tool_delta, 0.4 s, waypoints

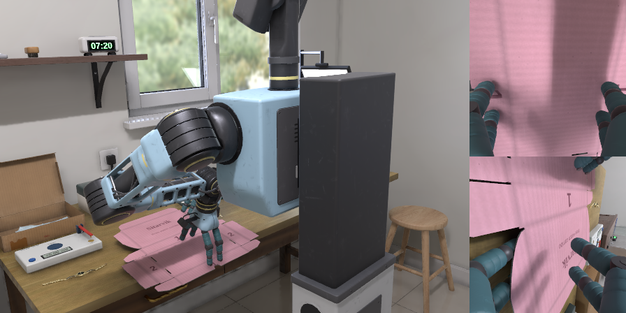R -158 540 1331, -61 57 -55, -43 -82 -38, 50, tips 19 -33 131, 19 33 131, -19 33 131, -19 -33 131. L -117 555 1133, -17 96 20, -65 -26 71, 112, tips 19 66 131, 19 -66 131, -19 -66 131, -19 66 131. Base. Camera 584, -1 25 97, 100 3 0

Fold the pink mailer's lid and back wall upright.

R501505497500500500501t500500500i500500500m500500500r500500500 L477455504485500501500t500500500i500500500m500500500r500500501 B500500500
